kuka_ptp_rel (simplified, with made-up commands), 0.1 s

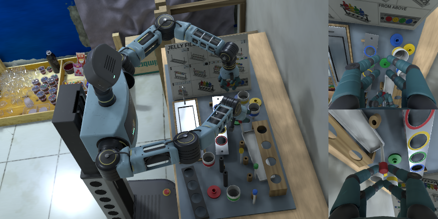R joints 90 -6 -110 55 -80 46 82, 573 142 142, 26 38 -89, -92 39 -10, 12, tips 19 -13 129, 19 15 130, -19 5 127, -19 -5 127. L joints 101 51 -110 85 -83 79 42, 535 298 181, 1 0 -100, 99 17 1, 13, tips 18 15 131, 19 -14 131, -19 -14 131, -19 14 131. Torso joints 742. Base. Camera 432 -915 1601, -12 61 -79, 99 1 -14

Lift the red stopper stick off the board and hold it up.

R: PTP_REL {A1 1.29, A2 0.53, A3 0.60, A4 0.98, A5 0.37, A6 0.96, A7 0.32}
R: GRIP(0.4)
L: GRIP(12.8)
